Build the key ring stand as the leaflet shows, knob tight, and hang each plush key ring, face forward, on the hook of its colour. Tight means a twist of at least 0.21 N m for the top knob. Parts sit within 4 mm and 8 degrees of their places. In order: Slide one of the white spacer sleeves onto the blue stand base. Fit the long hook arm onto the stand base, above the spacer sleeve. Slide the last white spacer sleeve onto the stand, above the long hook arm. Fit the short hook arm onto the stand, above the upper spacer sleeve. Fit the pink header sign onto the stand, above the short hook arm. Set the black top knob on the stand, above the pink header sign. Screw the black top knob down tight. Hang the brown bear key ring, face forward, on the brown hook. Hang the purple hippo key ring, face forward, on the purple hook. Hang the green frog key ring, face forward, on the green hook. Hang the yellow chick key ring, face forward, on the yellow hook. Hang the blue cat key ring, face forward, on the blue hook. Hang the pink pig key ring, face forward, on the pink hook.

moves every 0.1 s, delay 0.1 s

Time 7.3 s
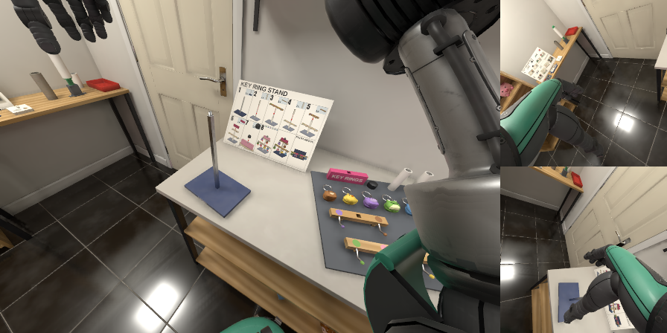C542 R442506314500600500456500590096t515488623i521606624m504606625r487607622l472604602e532491305 L375494253500600501543501410096t515512623i521394624m504394625r487393622l472396602e397500167 E474534

hold
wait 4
Ri501500500r500494501l500499500
Ri502500500m501500500r500467498l502482507
Rm502500500r502438474l505451500
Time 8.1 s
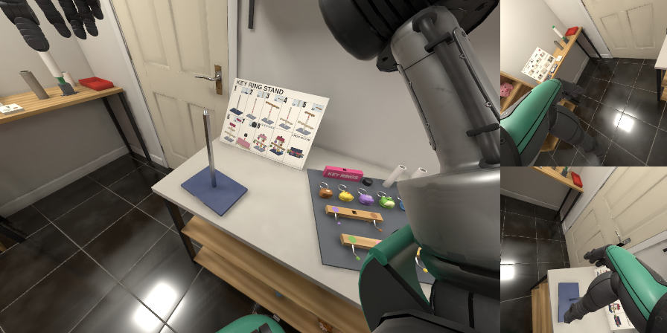C542 R441506314500600500455500589096t515488623i522605624m504606625r487597623l472600604e531491305 L375494252500600501543501410096t515512623i521394624m504394625r487393622l472396602e398500167 E474534

Ri502500500m502500500r502444453l507437475
Rr503467451l505454453
Rr502492471l503482460
Rl500499479
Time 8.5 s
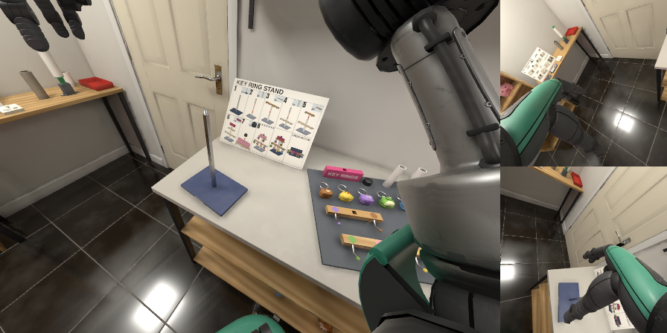C542 R441506314500600500455500589096t515488623i524605624m506606625r490540572l478538567e531491305 L375494252500600501543501410096t515512623i521394624m504394625r487393622l472396602e398500167 E474534

Rl501500496
R505501504498500502500t500505501i500492501m500495500r500501496l501501496 L500500498500499500500
R514504513494500506500t500510501i500486501m500489500 L501501495500498500500
R527507525490500510500t500511501i500486501m500488500l500501498 L502502494499497501500
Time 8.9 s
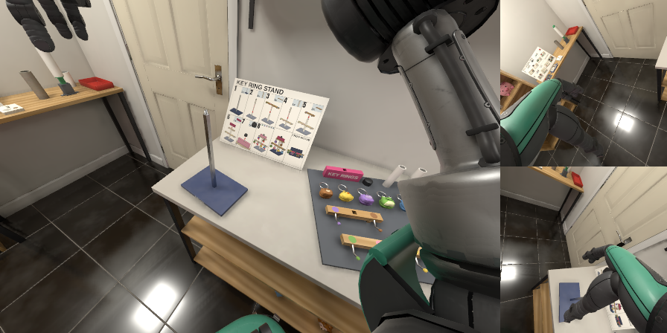C542 R444507316496600496455502589092t515492624i524597626m506601625r490540567l479539560e536492308 L375494251500600501545501411096t515512623i521394624m504394625r487393622l472396602e398500167 E474534

R539511535486500514500t500513500i500489500m500488500 L502502494499496501500
R547516540484501518500t500512500i500489500m500488500 L502501493499496501500
R550520540484502519500t500513500i500489500m500488500 L501501493499496501500
R550523536486504519500t500514500i500489500m500488500 L501502491499495501500
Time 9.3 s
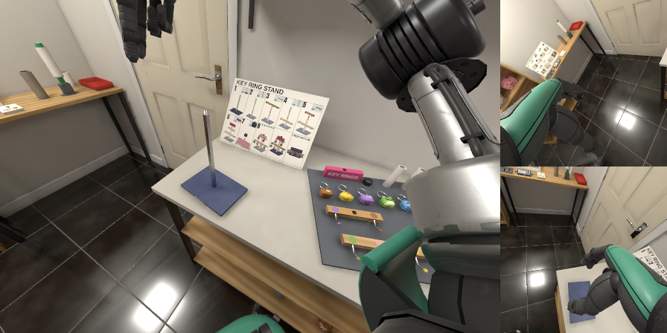C542 R461513331471592475455510589062t515508624i524583626m506586625r490540567l479539560e561508317 L375495248499600499550500413096t515512623i521394624m504394625r487393622l472396602e397502164 E474534

R550526531487506519500i500495500m500490500 L501502487499494501500
R551529527489508519500t500503500i500496500m500495500 L501502483499493501500
R552532523491511519500t500502500m500496500 L501502482499492500500
R553534519492513518500t500503499i500496499m500498499r500500499 L501502482499492500500
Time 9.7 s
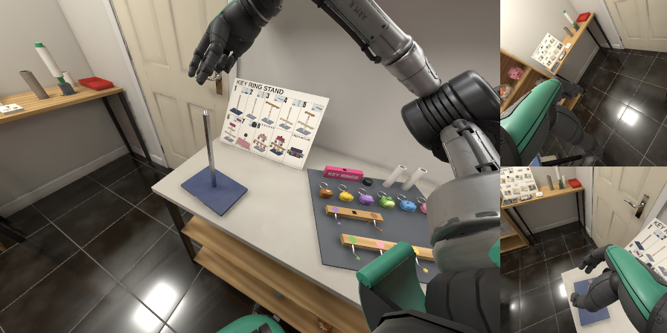C542 R482525344443575466463513592046t515516624i524576626m506577625r490540567l479539560e590527312 L375496242498600498559500419096t515512623i521394624m504394625r487393622l472396602e397506162 E474534

R554534517493514517500t499500500i500499500m500499500 L502502483499492501500e506503489
R554532515495515516500t500503500i500498500m500498500 L501502483500492501500e512499485
R555531512496516515500t500500501i500501500m500500501 L501502482500493500500e514499484
R555531510496518515500i500501500 L502502481501493499500e514500484
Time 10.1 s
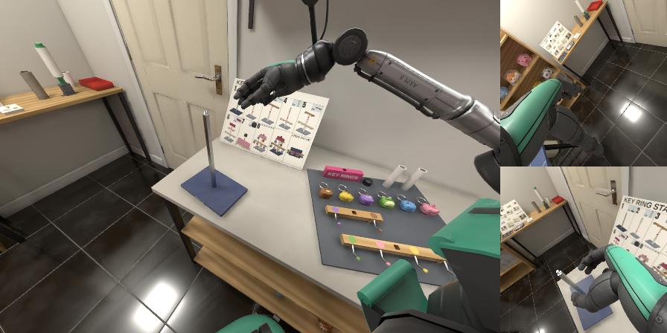C542 R501537350423558474478514596041t515518624i524574625m506575625r490540566l479539560e609532295 L376497235497600498567500426096t515512623i521394624m504394625r487393622l472396602e400507158 E474534

R555529510497519514500t500499500m500501500e528495441 L502502481502493499500e516499483
R556528508498519512500 L501502481502493498500e516500483
R557528505499520511500 L501502482502493498500e515501486
R557527502499521510500 L501503484502493499500e517501486
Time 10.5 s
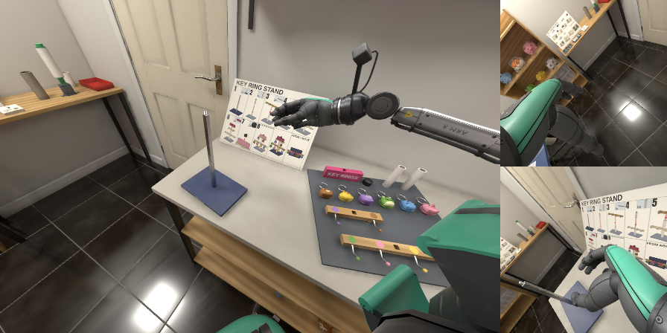C542 R528551355408538500506516599043t515518624i524575625m506576625r490540566l479539560e624530264 L377498226500600501575501434096t515512623i521394624m504394625r487393622l472396602e408508149 E474534

R556526500499521509500 L501507486502493499500e517502486
R556524498499521507500 L501510489502494498500e512507487
R557524496500521506500 L500514492503496498500
R557523494500522505500 L499516494503496497500
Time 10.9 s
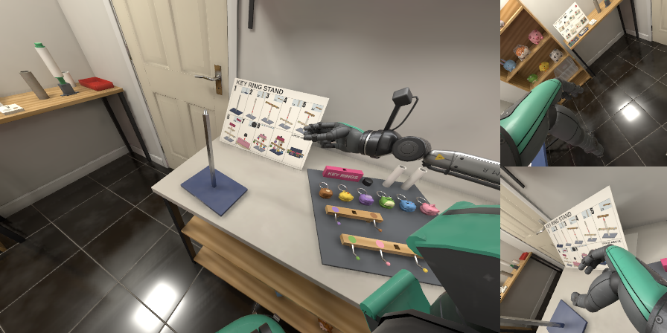C542 R553561356408527529535519592043t515518624i524575625m506576625r490540566l479539560e625525245 L377503222502600505581501441096t515512623i521394624m504394625r487393622l472396602e413511144 E474534

R556521493500522503500 L499517495503496497500
R555520493501521501500e490466491 L499517495503496498500
R557520494502521500500 L500517496503496498500
R558520493502520500500 L501514497503497498500
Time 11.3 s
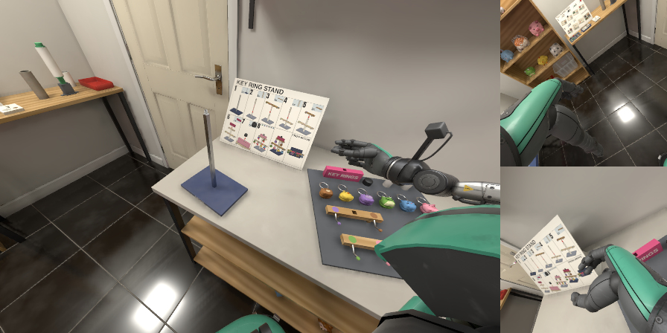C542 R578570354421524557562519576043t515518624i524575625m506576625r490540566l479539560e621510240 L377510220506599510584501446096t515512623i521394624m504394625r487393622l472396602e417517140 E474534

R557519493502520499500 L501513498502498498500
R556519494502520497500 L500513499502498499500
R556520494501519496500e501500504 L499513500502498499500e502511496
R555519494501518496500e503505505 L499513500502498499500e501511498
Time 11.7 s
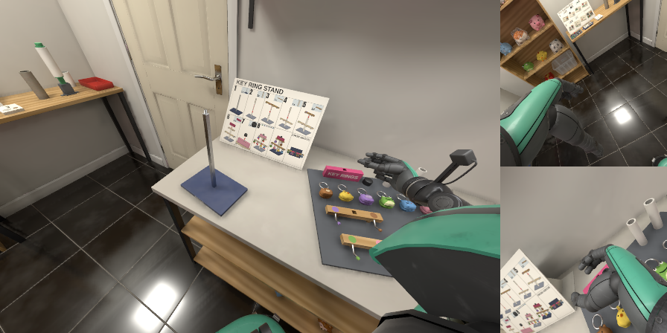C542 R603579352442524578582515556043t515518624i524575625m506576625r490540566l479539560e620509240 L377516219508599514586501449096t515512623i521394624m504394625r487393622l472396602e419521137 E474534

R555518494502518496500e504507508 L500512500502499498500e503509498
R556519494502519495500e504509511 L500510500501499499500
R555519495502519494500e505511513 L500507500501499499500
R552518496501517495500e505512514 L500506500
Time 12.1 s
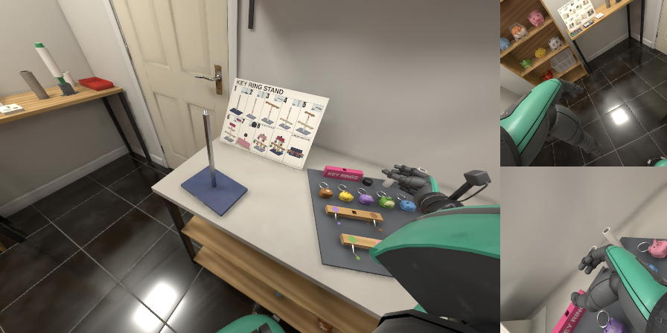C542 R629587350467524591595507532043t515518624i524575625m506576625r490540566l479539560e622512244 L377520219509598516587500450096t515512623i521394624m504394625r487393622l472396602e420524136 E474534

R546516497501515495500e504512514 L500506500501499500500
R537512498501512496500e503512513 L500505500501499500500
R526509499501509497500 L499505500
R515505500501506498500 L499504500500500499500
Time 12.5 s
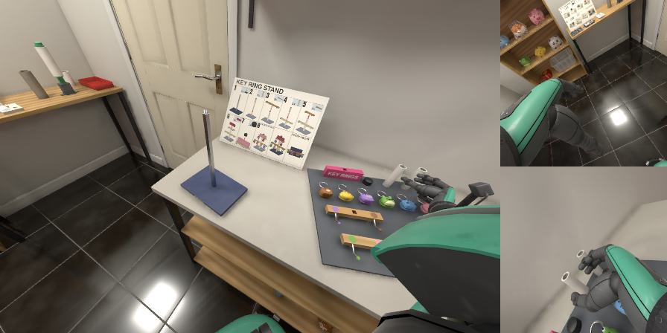C542 R646592349486524596599500515043t515518624i524575625m506576625r490540566l479539560e623517249 L377522219509598518587500451096t515512623i521394624m504394625r487393622l472396602e422525135 E474534

R506502500
hold
L500500500
hold
R499501505
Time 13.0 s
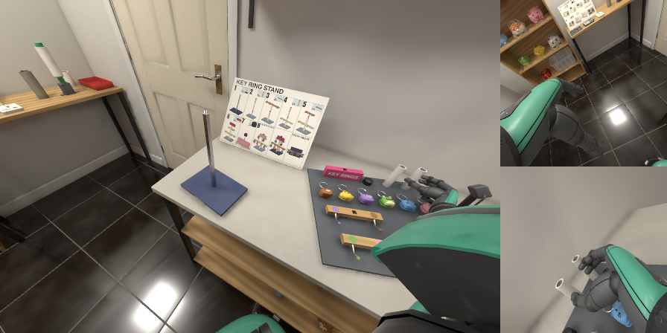C542 R648593349488524596599500512043t515518624i524575625m506576625r490540566l479539560e623517250 L377523219510598518587500451096t515512623i521394624m504394625r487393622l472396602e422525135 E474534

R497504513
R495506521
R494507524
R496506523
